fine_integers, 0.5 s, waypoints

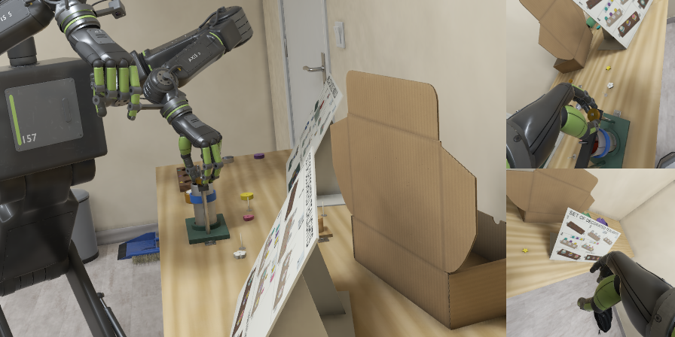R 584 -59 351, -1 -10 -99, 97 22 -3, 39, tips 15 10 125, 15 83 125, 6 44 74, -10 41 66, -22 39 59. L 409 201 141, -1 -1 -100, -97 -26 1, 19, tips 17 -29 124, 25 -62 126, 6 -63 125, -10 -41 59, -21 -40 54. Base. Camera 1622 -567 525, -77 58 -25, 62 78 -10
58355,-5874,35073,19202,24071,-1335,3884,1495,973,12474,1491,8328,12538,624,4385,7405,-976,4058,6595,-2165,3945,5943,40924,20100,14135,24826,-19120,-19,1874,1657,-2863,12386,2464,-6212,12565,577,-6262,12527,-979,-4082,5921,-2138,-4041,5398,0,0,0

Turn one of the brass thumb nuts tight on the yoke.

58322,-5819,35097,19205,24072,-1330,3904,1478,964,12478,1504,8376,12538,625,4386,7416,-977,4054,6572,-2125,3941,5879,40792,20283,14138,14605,-27778,-53,394,1564,-4733,11790,2257,-5140,12231,534,-5301,12082,-1074,-4268,5587,-2168,-4237,5117,-9,8,2
